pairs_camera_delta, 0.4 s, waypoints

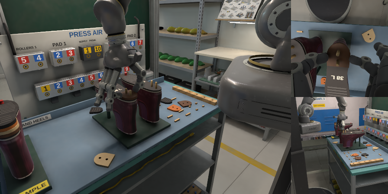R -64 -12 667, 14 91 39, -76 35 -55, 49, tips 0 -39 161, 30 94 176, 0 33 160, -30 106 172. Base. Camera 479, -2 -91 -42

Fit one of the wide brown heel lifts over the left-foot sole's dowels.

position x=+0 y=-7 z=-3 rotation rx=-0.1 ry=-0.2 rz=+0.2 grip=+6 thumb thumb_x=+0 thumb_y=-4 thumb_z=+5 index index_x=+0 index_y=+0 index_z=+0 middle middle_x=+0 middle_y=+3 middle_z=+3 ring ring_x=+0 ring_y=+1 ring_z=+0
